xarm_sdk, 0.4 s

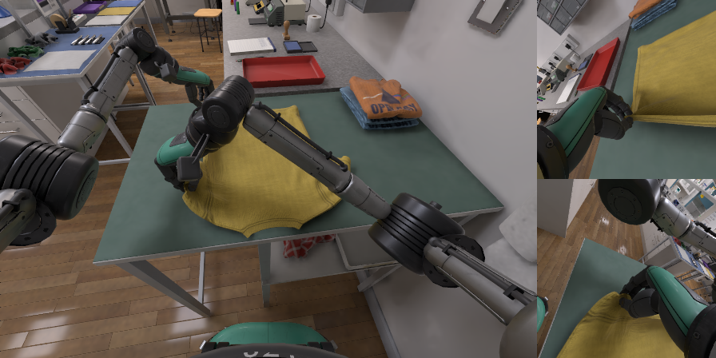R 392 162 965, 1 3 -100, 21 98 3, 0, tips 16 42 123, 21 56 126, 4 54 125, -13 51 122, -28 52 109. L 694 185 947, 3 -4 -100, -64 77 -5, 0, tips 17 -45 121, 21 -59 125, 4 -58 124, -12 -54 122, -27 -56 110. Base. Head 0 45. Camera 124 0 1315, 63 0 -77, 0 -100 0
right.set_servo_cartesian([392.2, 161.6, 965.2, 178.2, 0.2, 167.7])
right.set_gripper_position(0)
right.move_thumb(15.8, 41.7, 123.2)
right.move_index(20.6, 55.9, 125.6)
right.move_middle(3.6, 54.0, 124.8)
right.move_ring(-12.8, 50.8, 122.0)
right.move_little(-27.6, 52.3, 109.5)
left.set_servo_cartesian([694.3, 184.8, 947.0, -177.0, -0.1, -140.2])
left.set_gripper_position(0)
left.move_thumb(17.1, -44.8, 121.2)
left.move_index(21.4, -58.9, 125.1)
left.move_middle(4.1, -57.6, 124.0)
left.move_ring(-12.3, -54.1, 121.6)
left.move_little(-27.4, -55.9, 109.6)
base.move(0.0, 0.0, 0.0)
head.move(-0.1, 44.9)

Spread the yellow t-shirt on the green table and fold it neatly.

right.set_servo_cartesian([395.6, 138.3, 987.1, 178.2, 0.2, 167.2])
right.move_thumb(17.8, 60.7, 115.1)
right.move_index(19.6, 42.9, 120.6)
right.move_middle(4.0, 48.8, 122.6)
right.move_ring(-12.8, 49.5, 121.9)
right.move_little(-27.6, 51.2, 109.5)
left.set_servo_cartesian([696.5, 170.6, 961.8, -177.1, 0.0, -140.1])
left.move_thumb(17.6, -56.9, 115.9)
left.move_index(20.5, -47.2, 120.8)
left.move_middle(4.3, -54.3, 122.5)
left.move_ring(-12.4, -54.0, 121.6)
left.move_little(-27.4, -55.8, 109.6)
base.move(0.0, -0.1, 0.0)
